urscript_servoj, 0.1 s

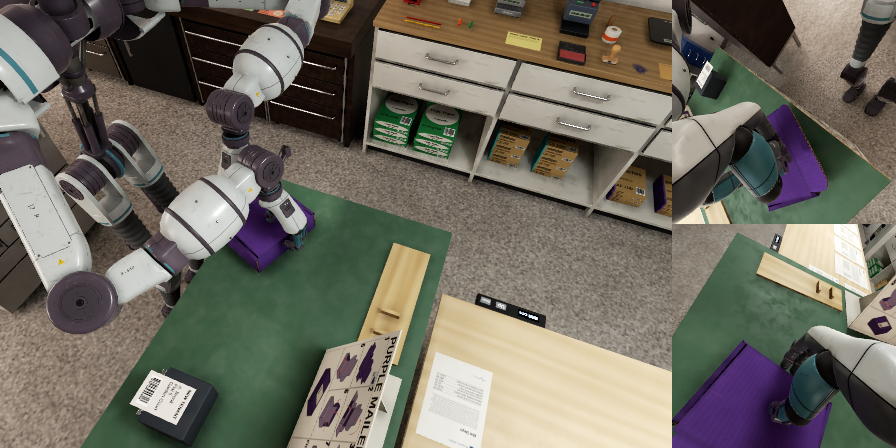R joints 61 36 -67 115 45 -99 86, 547 -51 917, -37 12 -92, 88 -29 -39, 61, tips 22 17 153, 30 98 154, 5 98 155. L joints 97 34 -103 130 67 -69 -9, 441 6 985, 31 39 -87, 19 87 46, 0, tips 29 -54 100, 26 -60 154, 8 -54 93. Torso joints 547. Base. Camera 903 -651 1879, -19 56 -81, 94 35 3
servoj([1.0707, 0.6271, -1.1682, 2.0105, 0.7907, -1.7346, 1.4934]) # right
rq_move(125) # right
set_thumb([0.022, 0.017, 0.153]) # right
set_index([0.030, 0.098, 0.154]) # right
set_middle([0.005, 0.098, 0.155]) # right
servoj([1.6939, 0.5902, -1.8057, 2.2648, 1.1627, -1.2069, -0.1614]) # left
rq_move(255) # left
set_thumb([0.029, -0.054, 0.100]) # left
set_index([0.026, -0.060, 0.154]) # left
set_middle([0.008, -0.054, 0.093]) # left
set_torso([0.547])
set_base([0.000, 0.000, 0.0000])

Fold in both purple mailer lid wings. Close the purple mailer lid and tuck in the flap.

servoj([1.0709, 0.6268, -1.1691, 2.0103, 0.7891, -1.7349, 1.4935]) # right
rq_move(126) # right
set_thumb([0.022, 0.018, 0.154]) # right
set_index([0.030, 0.099, 0.154]) # right
set_middle([0.005, 0.099, 0.155]) # right
servoj([1.6724, 0.6632, -1.7771, 2.2254, 1.3390, -1.0947, -0.3885]) # left
set_thumb([0.029, -0.055, 0.100]) # left
set_index([0.026, -0.059, 0.154]) # left
set_middle([0.008, -0.055, 0.093]) # left
set_base([0.000, 0.000, -0.0002])
